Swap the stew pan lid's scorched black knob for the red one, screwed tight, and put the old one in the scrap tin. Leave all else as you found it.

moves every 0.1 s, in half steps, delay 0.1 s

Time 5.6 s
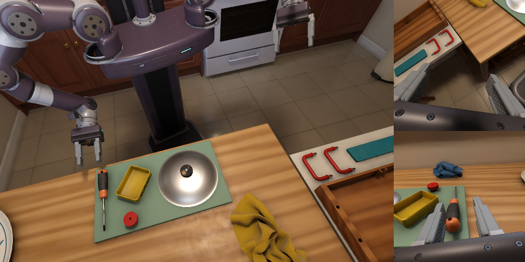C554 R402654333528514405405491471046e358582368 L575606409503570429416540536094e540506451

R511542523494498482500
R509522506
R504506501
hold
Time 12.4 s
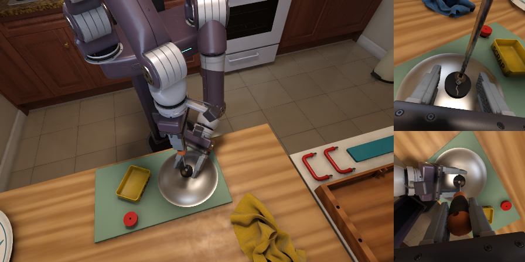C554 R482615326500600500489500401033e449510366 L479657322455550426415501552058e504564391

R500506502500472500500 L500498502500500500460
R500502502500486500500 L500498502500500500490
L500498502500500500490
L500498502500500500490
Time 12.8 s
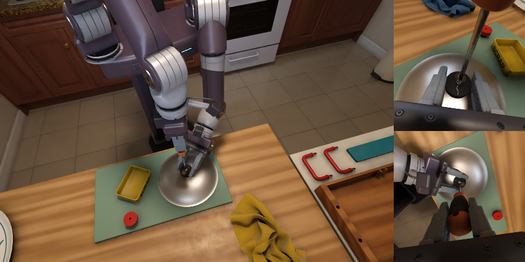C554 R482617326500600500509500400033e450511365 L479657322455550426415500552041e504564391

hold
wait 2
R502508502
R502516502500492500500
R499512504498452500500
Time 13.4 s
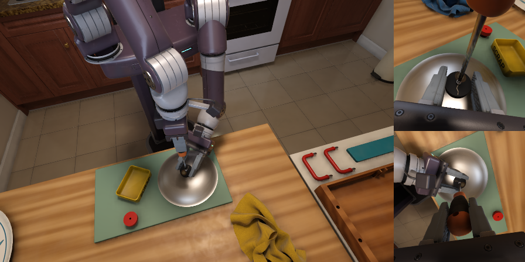C554 R482618326500600500509500400033e450512365 L479657322455550426415500552041e504564391

R497502505498410500500
R497500505498392500500
R497500503500390500500
R495500503500388502500
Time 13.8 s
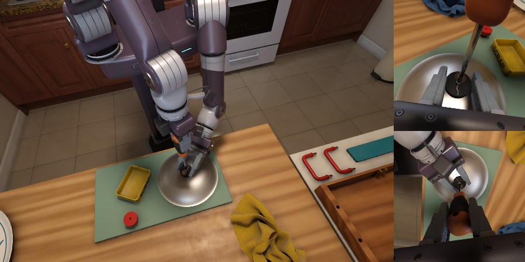C554 R482619327501600500568500427033e450512365 L479657322455550426414500552041e504564391

R495500503498386500500
R495500503498388500500
R496500501498388502500
R496500499498388502500
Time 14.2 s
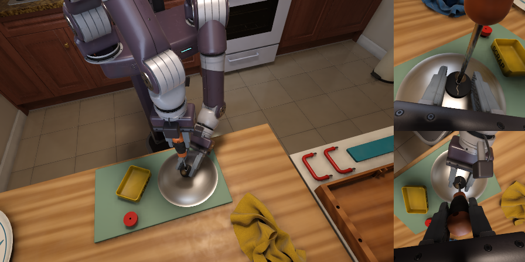C554 R481619327501600500600499503033e450512365 L479657322455550426415500552041e504564391

R496500499498386502500
R497500497498388500500
R498500498498388500500
R498500498498388500500
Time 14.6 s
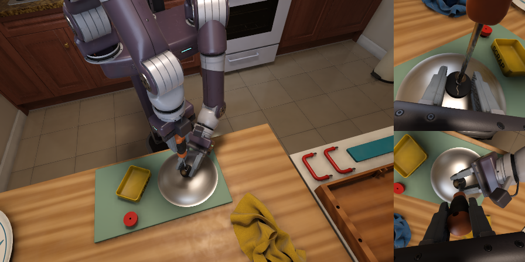C554 R480619327501600501563499577033e449512365 L479657322455550426415500552041e504564391

R500500498496388499500
R500500498496388499500
R502500498498388500500
R502500498498386500500
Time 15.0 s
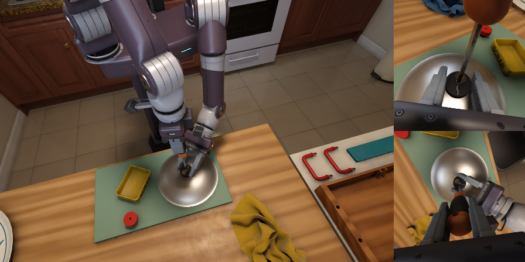C554 R480619326500600501484499599033e449512364 L479657322455550426415500552041e504564391

R502500498498388500500
R502500498498388500500
R504500501498388500500
R504500501498388498500
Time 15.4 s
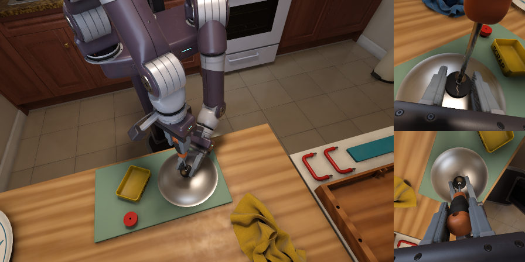C554 R481619325500600501415499553033e450513364 L479657322455550426414500552041e504564391

R503500503498388498500
R503500503498388500500
R503500503498396500500
R502500502500434500500
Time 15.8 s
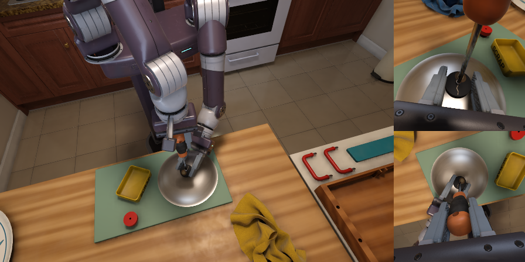C554 R482619325500600500404500472033e450513364 L479657322455550426415500552041e504564391

hold
hold
hold
R498492502498550500500
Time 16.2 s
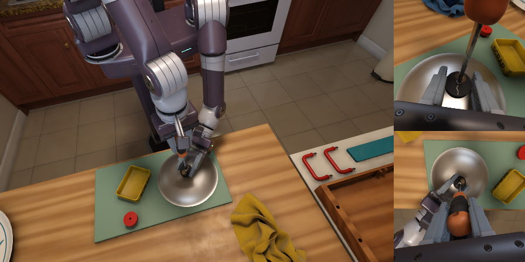C554 R482619325500600500411500454033e450513364 L479657322455550426415500552041e504564391

R498486502500598500500
R498486502500614500500
R495494503500614500500
R495498505500614500500
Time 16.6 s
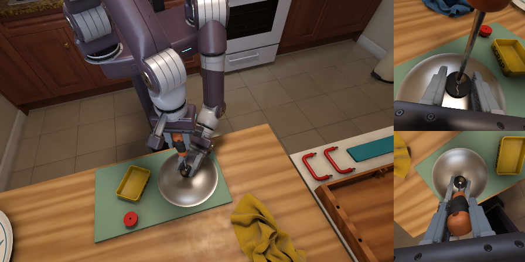C554 R481617325500600500402500520033e449512365 L479657322455550426415500552041e504564391

R495498503500616500500
R497496503500616500500
R499496504500614500500
R499498506502614498500
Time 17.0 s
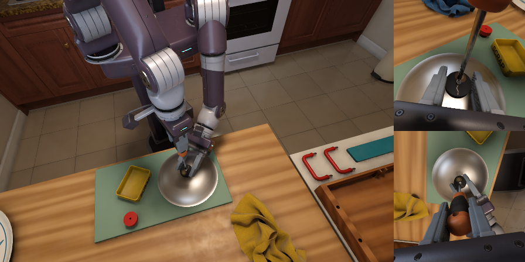C554 R481617325500600500453500588033e449512365 L479657322455550426415500552041e504564391

R499498506502614498500
R499498506500616500500
R501498506500614500500
R501498506500616500500
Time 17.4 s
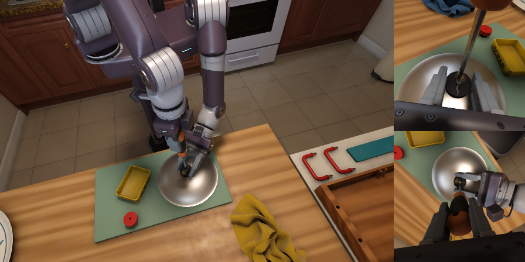C554 R480617326500600500537500593033e449512366 L479657322455550426415500552041e504564391

R501498506502616500500
R503498505502614498500
R503498503500616498500
R503498503500616500500
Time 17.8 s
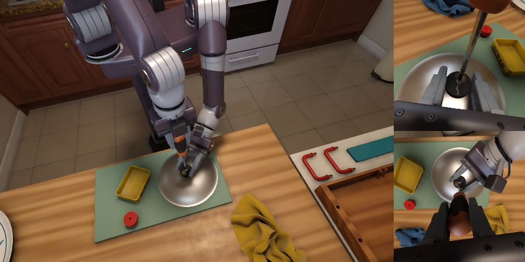C554 R481617327500600501595499532033e449512366 L479657322455550426415500552041e504564391

R503498503500614500500
R503498503500614500500
R502496500500616500500
R502498500500616500500
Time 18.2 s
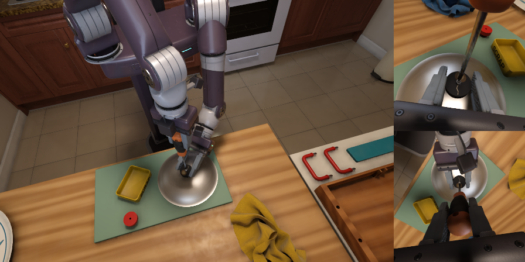C554 R482617327500600500585500448033e449512366 L479657322455550426415500552041e504564391

R502498500500608498500
R502498500500568498500
hold
hold
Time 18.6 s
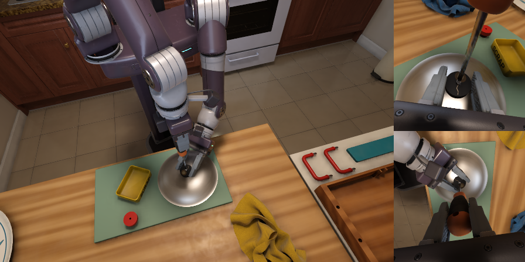C554 R482617326501600500538500408033e449512366 L479657322455550426415500552041e504564391

R500498502500500502500
hold
hold
R499506504
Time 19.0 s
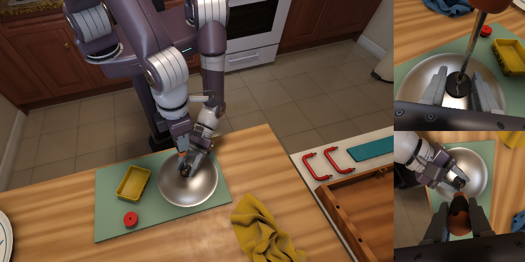C554 R482617326500600500538500408033e450512366 L479657322455550426415500552041e504564391

R499514504500492500500
R499510504498452500500
R497502503500408500500
R495502503500388500500
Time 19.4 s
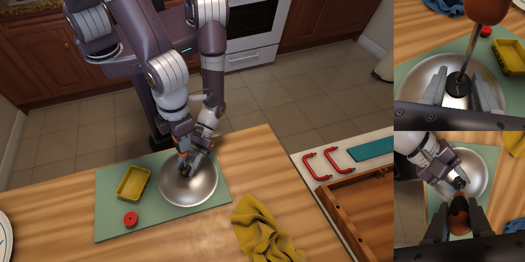C554 R482619327500600500560500420033e450513365 L479657323455550426415500552041e504564391

R495502503500384500500
R495502503498384500500
R495502503498384500500
R496502501498384500500
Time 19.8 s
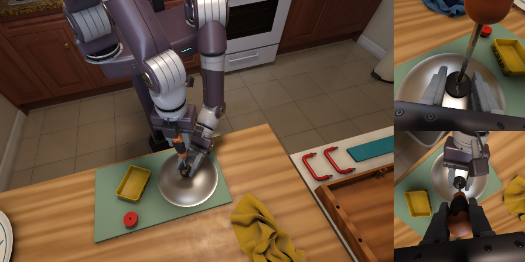C554 R481619327501600500600499493033e449513366 L479657322455550426415500552041e504564391

R496502499498384502500
R498502500498382502500
R498502500498384500500
R498502498498384500500
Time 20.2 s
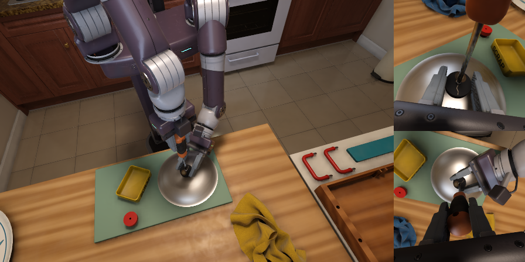C554 R481619327500600500569500572033e449513365 L479657322455550426415500552041e504564391

R498502498498384500500
R500502498498384500500
R500502498498384500500
R502502498498384500500
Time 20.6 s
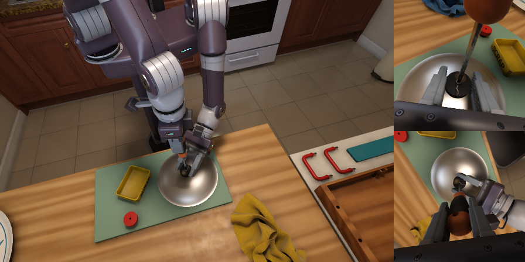C554 R480619326500600501489499599033e449513365 L479657322455550426415500552041e504564391

R502502498498382500500
R502502500498382500500
R502502500498384500500
R504502501498384500500
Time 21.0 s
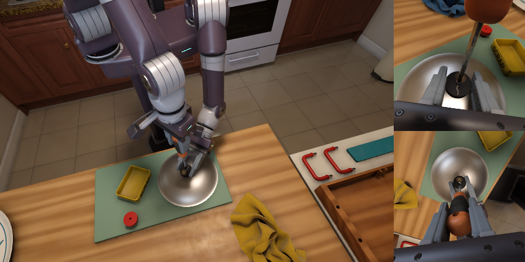C554 R481619325500600500417500556033e449513365 L479657322455550426415500552041e504564391

R504502501498382500500
R503502503498382500500
R503500503498398500500
R500492502500480500500
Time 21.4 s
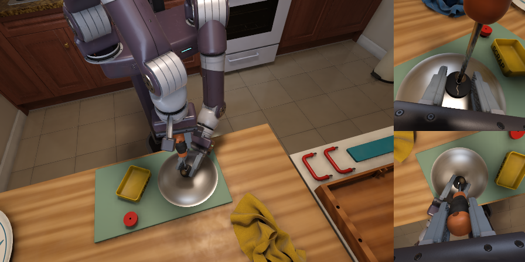C554 R482619325500600500403500474033e450514365 L479657322455550426415500552041e504564391

R498486502500566498500
R496486501500608498500
R495494503500614500500
R495496503502614502500
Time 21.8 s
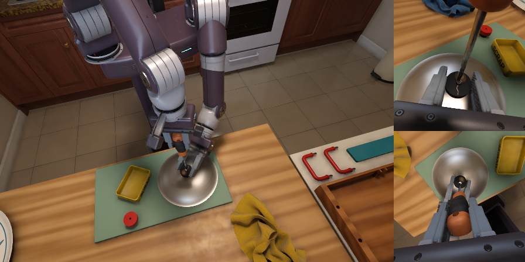C554 R481617325501600500402501521033e449513366 L479657322455550426415500552041e504564391

R497498505502614500500
R497498505500614500500
R497498505500614500500
R499498506500616500500
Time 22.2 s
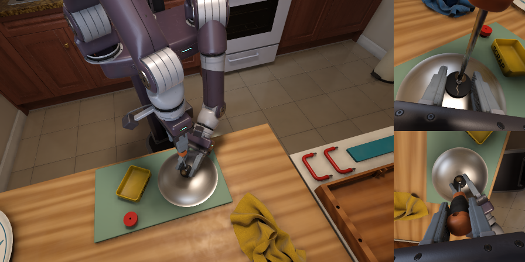C554 R481617326500600500452500588033e448512366 L479657322455550426415500552041e504564391

R499498506502616500500
R501498506502616500500
R501498506500616500500
R501498506500616500500
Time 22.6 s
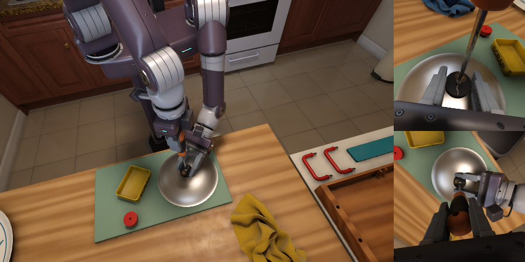C554 R481617326500600500537500593033e448512366 L479657322455550426415500552041e504564391

R501498506500614498500
R503498505500614498500
R503498503500616500500
R503496503500616500500
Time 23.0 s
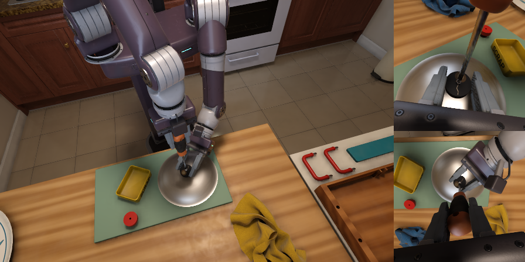C554 R481617327500600500595500532033e448512367 L479657322455550426415500552041e504564391

R503498503500616498500
R504498501500614498500
R502498500500614500500
R502498500500616500500
